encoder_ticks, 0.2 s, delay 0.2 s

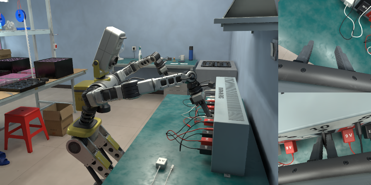R joints 110 30 -102 58 89 -73 36, 665 -256 174, 48 -6 -88, -14 -99 0, 11. L joints 116 75 -88 116 82 -91 51, 450 352 206, 54 11 -84, 20 -98 0, 54. Torso joints 276. Base. Camera 529 -1414 605, -17 95 -27, 98 17 -3
3297,2391,882,2708,3061,1213,2462,11,3363,2901,1050,3373,2976,1012,2632,54,276,0,0,2048

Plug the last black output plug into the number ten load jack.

3279,2355,891,2629,3067,1219,2418,0,3362,2898,1049,3370,2975,1013,2632,54,276,0,0,2048
